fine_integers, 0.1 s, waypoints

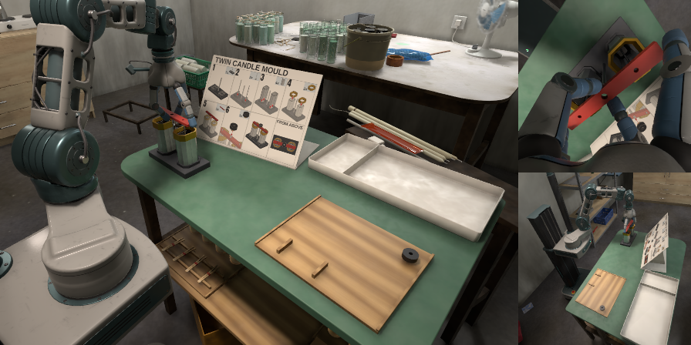R 517 270 170, 0 0 -100, 99 -14 0, 18, tips 0 -19 157, 102 0 154, 0 18 157, -102 0 153. Base. Camera -123 -501 602, 68 48 -55, 58 -82 0
51744,27038,16992,23663,20618,46,1778,0,-1882,15739,10221,0,15386,0,1796,15715,-10175,0,15328,0,0,0

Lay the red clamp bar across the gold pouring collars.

51621,26988,16100,23663,20622,70,378,0,-1346,15535,10212,0,15392,0,935,15317,-10279,0,15287,36,-3,-1
